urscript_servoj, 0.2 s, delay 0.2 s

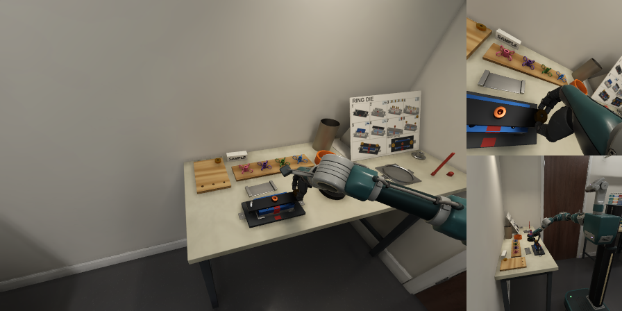R joints 59 81 -66 123 49 -69 69, 489 -321 74, 2 3 -100, 94 -33 1, 22, tips 15 27 124, 24 65 125, 6 64 125, -10 41 57, -21 41 51. Torso joints 618. Base. Head -11 38. Camera 137 -22 552, 77 -15 -62, -19 -98 0
servoj([1.0380, 1.4097, -1.1590, 2.1438, 0.8473, -1.2008, 1.2010])
rq_move(195)
set_thumb([0.015, 0.027, 0.124])
set_index([0.024, 0.065, 0.125])
set_middle([0.006, 0.064, 0.125])
set_ring([-0.010, 0.041, 0.057])
set_little([-0.021, 0.041, 0.051])
set_torso([0.618])
set_base([0.000, 0.000, 0.0000])
set_head([-0.1951, 0.6623])

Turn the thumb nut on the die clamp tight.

servoj([1.1304, 1.1323, -1.1949, 2.0515, 0.7985, -1.8714, 1.9484])
rq_move(194)
set_thumb([0.015, 0.026, 0.125])
set_index([0.024, 0.066, 0.125])
set_middle([0.006, 0.065, 0.125])
set_base([0.000, 0.000, 0.0001])
set_head([-0.1926, 0.6624])
